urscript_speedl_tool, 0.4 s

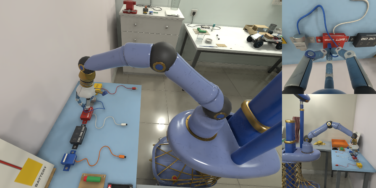R -269 577 451, -24 96 -12, -47 -22 -85, 0, tips 0 -5 145, 8 9 146, -6 5 146. Base. Camera 635, 4 72 69, 100 -6 0

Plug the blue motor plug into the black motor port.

speedl(in_tool([-0.005, 0.006, -0.028, 0.00, 0.00, 0.00]), a=5)
rq_move(255)
set_thumb([0.000, 0.000, 0.000])
set_index([0.003, 0.006, 0.002])
set_middle([-0.003, -0.007, -0.002])
set_base([0.000, 0.000, 0.000])
